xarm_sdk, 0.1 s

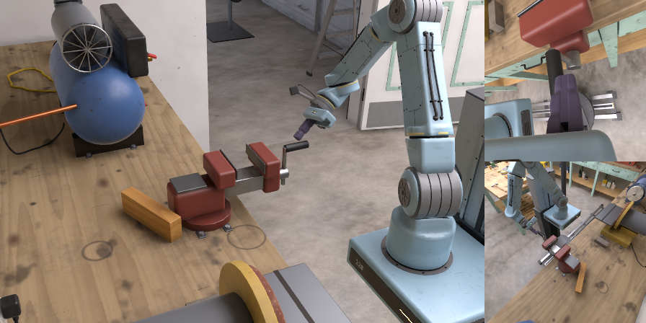R 179 -391 175, 76 19 -62, -1 -95 -31, 0. Base. Camera 855 759 888, -34 -78 -52, -92 40 1
arm.set_servo_cartesian([178.5, -390.7, 174.9, -153.7, -46.4, -20.5])
arm.set_gripper_position(0)
base.move(0.0, 0.0, 0.0)

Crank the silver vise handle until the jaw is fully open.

arm.set_servo_cartesian([192.7, -395.8, 206.9, -153.7, -46.4, -21.0])
arm.set_gripper_position(177)
base.move(0.0, 0.1, 0.0)
